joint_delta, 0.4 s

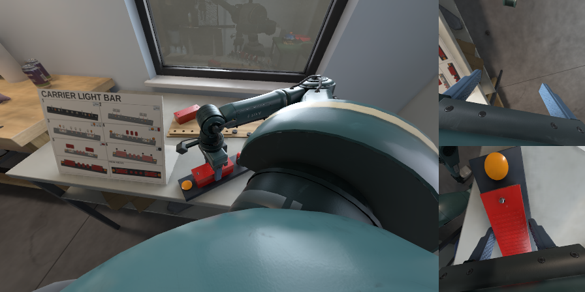R joints 50 79 -63 140 -104 87 -8, 282 -281 51, 0 0 -100, 92 -38 0, 61. L joints 124 42 -108 88 114 -97 44, 482 231 285, 0 0 -100, 0 100 0, 110. Torso joints 344. Base. Head -52 46. Camera 79 -63 473, 43 -55 -72, -78 -62 0

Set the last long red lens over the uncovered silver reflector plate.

R553508551505587555493500 B500500500
